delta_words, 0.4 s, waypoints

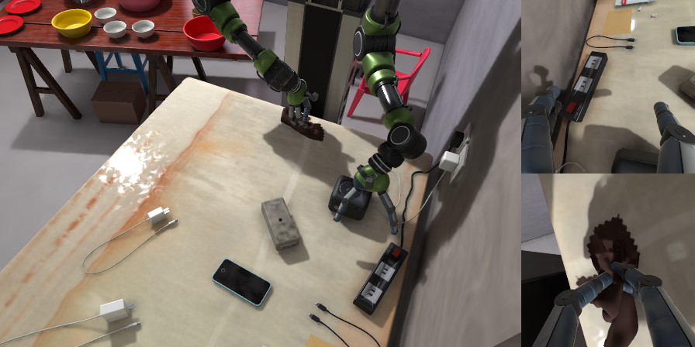R 167 946 993, 27 94 -20, -60 0 -80, 0, tips 0 -1 144, 12 12 151, -12 19 143. L 286 859 518, -10 72 -69, -90 24 38, 126, tips 0 75 145, 12 -74 147, -12 -74 147. Base. Camera 1752, 1 78 62, 100 -1 0

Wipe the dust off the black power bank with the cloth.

R right 1 up 13 near 3 tipaway 0 close 1t500525483i500465482m500494499 L right 0 B500500500
